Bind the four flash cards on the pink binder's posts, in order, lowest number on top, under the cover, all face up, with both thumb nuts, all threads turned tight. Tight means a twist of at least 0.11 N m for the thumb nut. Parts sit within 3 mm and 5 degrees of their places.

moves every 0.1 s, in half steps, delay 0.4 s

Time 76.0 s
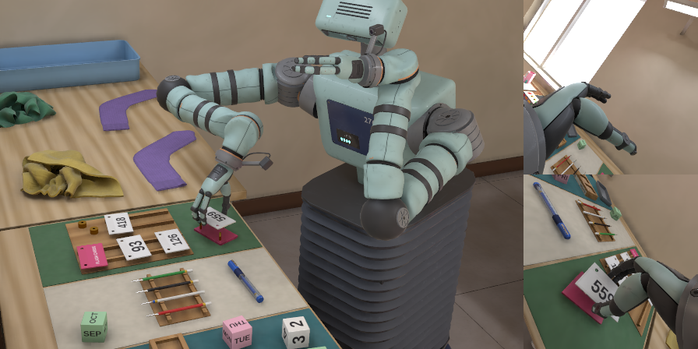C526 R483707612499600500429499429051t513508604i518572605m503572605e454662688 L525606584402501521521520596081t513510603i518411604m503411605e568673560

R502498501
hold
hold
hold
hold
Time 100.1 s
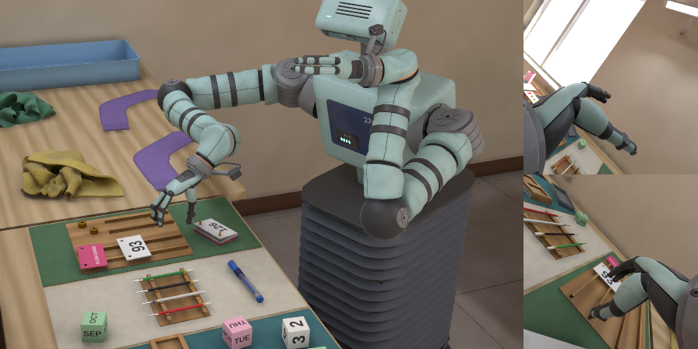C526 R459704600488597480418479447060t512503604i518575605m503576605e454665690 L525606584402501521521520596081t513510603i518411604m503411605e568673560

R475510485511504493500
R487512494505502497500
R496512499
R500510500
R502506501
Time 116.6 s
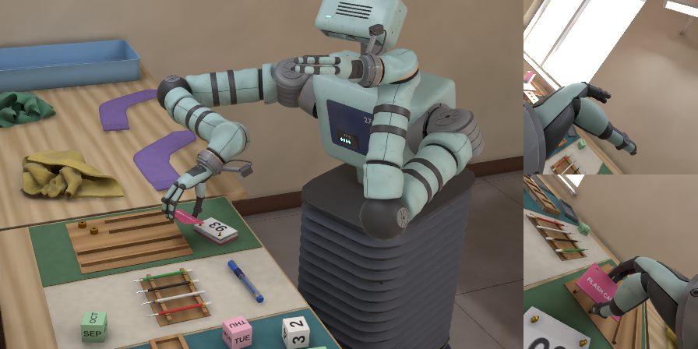C526 R468701605483596476426471439051t513508604i518571605m503571605e453663693 L525606584402501521521520596081t513510603i518411604m503411605e568673560

R524520510511498493500
R513522506
R505518504
R504510501
R502506501501500498500
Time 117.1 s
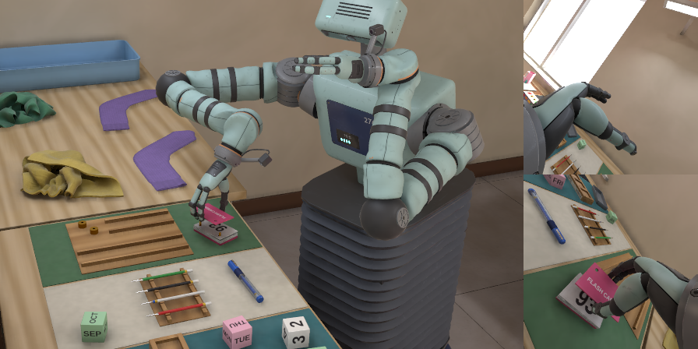C526 R482704612498600497429497430051t513508604i518572605m503571605e453659689 L525606584402501521521520596081t513510603i518411604m503411605e568673560

hold
R502498501
hold
hold
hold
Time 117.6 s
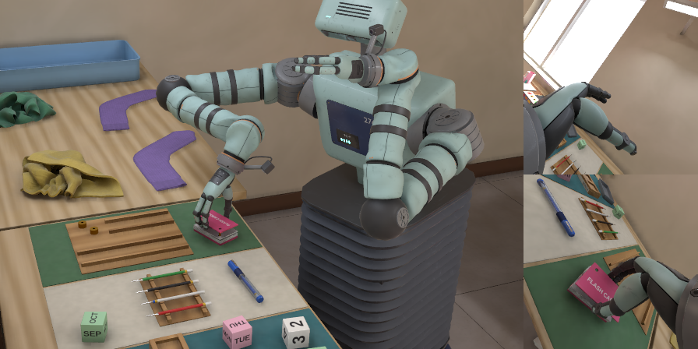C526 R483709613500600500429500429051t513508604i518572605m503571605e453662688 L525606584402501521521520596081t513510603i518411604m503411605e568673560

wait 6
R502500501499498502500t500506500i500497500m500497500
R502504501499496504500i500496500
R502504501t500507500
R502502501m500497499
hold
hold
hold
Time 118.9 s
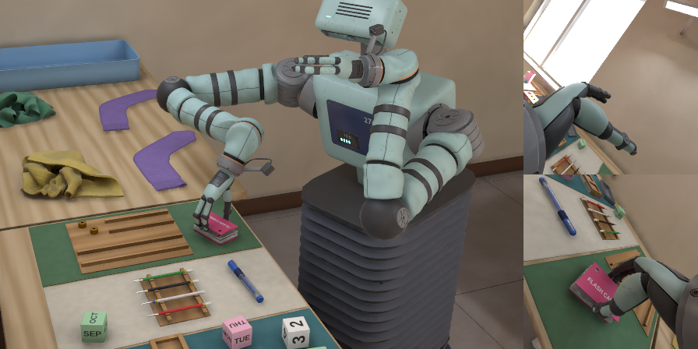C526 R483710612499600500430499428051t513508605i518571605m503571606e453663688 L525606584402501521521520596081t513510603i518411604m503411605e568673560

R501498503
hold
R502502501
R502504501
R501504503
R501504503
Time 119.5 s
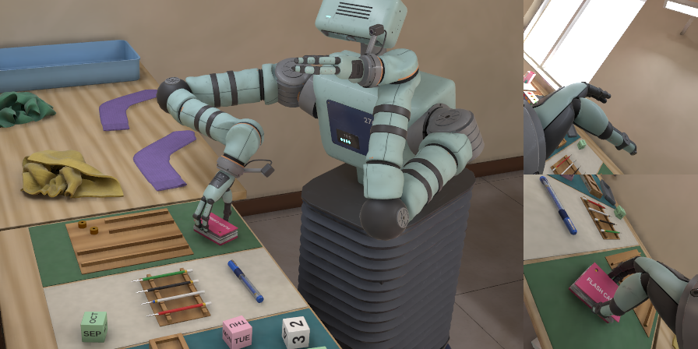C526 R483711612499600500430499428050t513508605i518571605m503571605e454663688 L525606584402501521521520596081t513510603i518411604m503411605e568673560

R502504501
R502502501
R502500501
hold
hold
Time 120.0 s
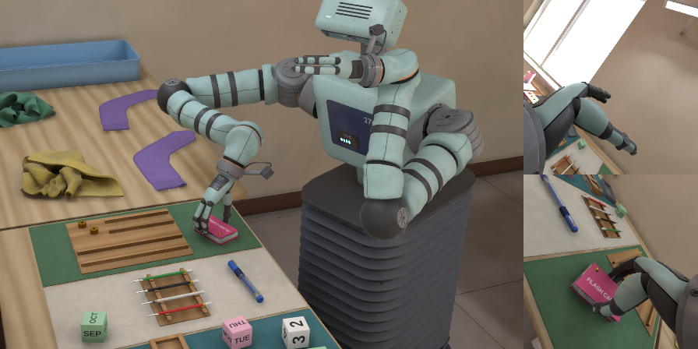C526 R483712613499600500430499428050t513508605i518571605m503571605e454664689 L525606584402501521521520596081t513510603i518411604m503411605e568673560

Rt500503500i500498500m500499500
Rt501500500i500499500m500500501
Rt500499500i500501500m500501500
Rt500498500i500502500m500502500
Rt500498500i500503500m500503499
Rt500497500i500503500m500503500
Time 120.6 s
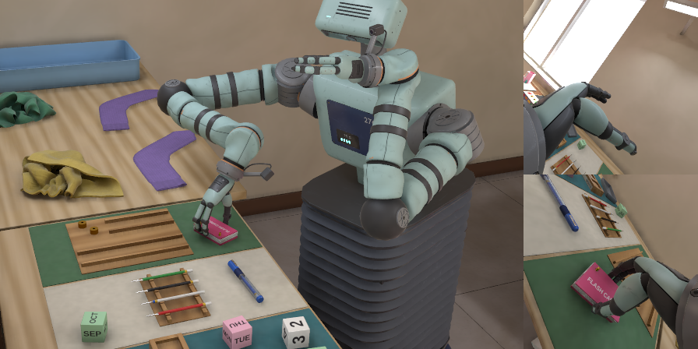C526 R483713612499600500430499428051t513508605i518571605m503571605e454665689 L525606584402501521521520596081t513510603i518411604m503411605e568673560

Rt500497500
Ri500502500m500502500
R502490501
R502480501
R502468501
R499454502
R483446501497498503500
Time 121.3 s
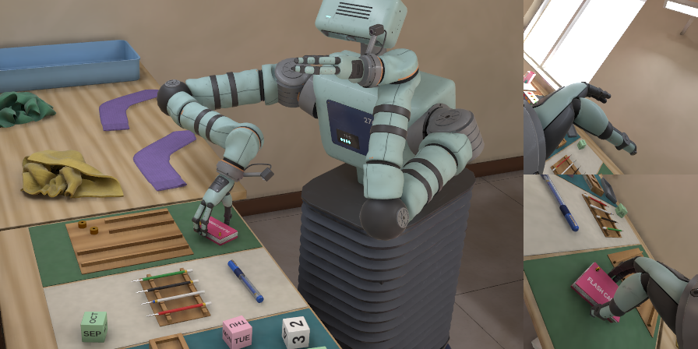C526 R483713612499600500430499428059t513504605i518575605m503575605e454665689 L525606584402501521521520596081t513510603i518411604m503411605e568673560

R458446499491496508500
R435456498485492512500
R417476498482488515500
R408490497482488517500
R406492498481488519500
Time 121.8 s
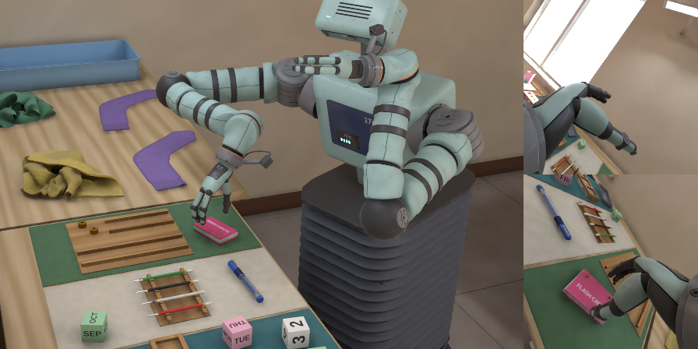C526 R481704612498600499431498428060t513503605i518576605m503576605e453659690 L525606584402501521521520596081t513510603i518411604m503411605e568673560

R413492496482488517500
R425494496485490514500
R442494498488494511500
R460494499
R477496501497500503500
